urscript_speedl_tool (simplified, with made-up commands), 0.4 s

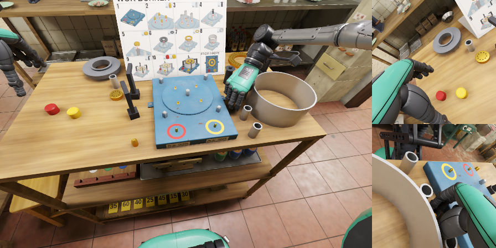R 195 401 413, 0 100 -1, -65 -1 -76, 12, tips 15 33 125, 24 60 126, 6 59 126, -10 40 66, -21 39 59. L -374 241 336, 0 100 0, 18 0 -98, 96, tips 15 12 123, 21 -106 124, 4 -106 125, -13 -107 122, -28 -104 102. Base. Head -10 42. Camera 421, 2 78 62, 100 -3 0

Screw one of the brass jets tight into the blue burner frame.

right: speedl(in_tool([0.000, 0.000, -0.043, 0.00, 0.00, 0.00]), a=5)
right: rq_move(255)
right: set_thumb([0.002, 0.012, -0.005])
right: set_index([-0.003, -0.008, -0.002])
right: set_middle([0.000, -0.005, -0.003])
right: set_ring([0.000, 0.000, -0.007])
right: set_little([0.000, 0.000, -0.004])
left: speedl(in_tool([0.000, 0.000, 0.000, 0.00, 0.00, 0.00]), a=5)
left: rq_move(0)
left: set_thumb([0.000, 0.000, 0.000])
left: set_index([0.000, 0.000, 0.000])
left: set_middle([0.000, 0.000, 0.000])
left: set_ring([0.000, 0.000, 0.000])
left: set_little([0.000, 0.000, 0.000])
set_base([0.000, 0.000, 0.000])
set_head([0.00, 0.00])
